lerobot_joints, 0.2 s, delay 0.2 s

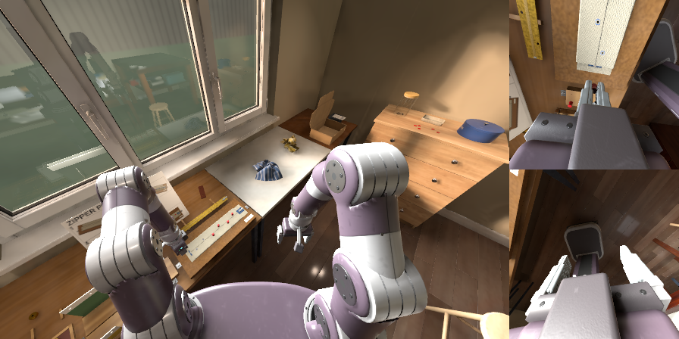R joints -8 12 20 132 0 16 8, 315 -154 238, 0 0 -100, 0 -100 0, 94. L joints 26 35 36 105 -11 3 -60, 330 324 96, -1 1 -100, -70 -71 0, 10. Torso joints 769. Base. Camera 25 0 899, 72 -1 -69, -1 -100 0
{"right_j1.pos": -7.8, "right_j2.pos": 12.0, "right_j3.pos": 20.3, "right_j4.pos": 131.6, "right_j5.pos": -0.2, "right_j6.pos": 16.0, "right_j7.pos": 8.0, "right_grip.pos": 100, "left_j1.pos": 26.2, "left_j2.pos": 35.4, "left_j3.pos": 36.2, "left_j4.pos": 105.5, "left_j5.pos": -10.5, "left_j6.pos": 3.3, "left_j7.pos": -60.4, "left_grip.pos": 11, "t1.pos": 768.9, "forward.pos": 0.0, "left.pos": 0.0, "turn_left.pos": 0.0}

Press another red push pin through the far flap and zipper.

{"right_j1.pos": -7.7, "right_j2.pos": 12.0, "right_j3.pos": 20.3, "right_j4.pos": 131.7, "right_j5.pos": 0.0, "right_j6.pos": 16.0, "right_j7.pos": 7.8, "right_grip.pos": 100, "left_j1.pos": 13.2, "left_j2.pos": 44.1, "left_j3.pos": 26.7, "left_j4.pos": 100.0, "left_j5.pos": -0.4, "left_j6.pos": 9.4, "left_j7.pos": -57.5, "left_grip.pos": 0, "t1.pos": 768.9, "forward.pos": -0.1, "left.pos": 0.1, "turn_left.pos": 0.0}
